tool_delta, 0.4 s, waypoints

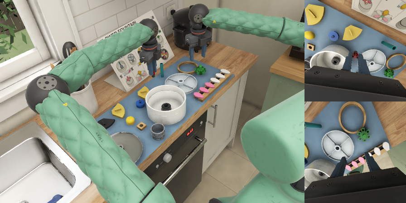R 160 641 1021, 0 100 -1, 91 0 42, 56. L -61 647 937, 0 100 0, 54 0 84, 18. Camera 799, -6 67 74, 100 10 0

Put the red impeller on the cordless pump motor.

R500500500 L422440517501499474482
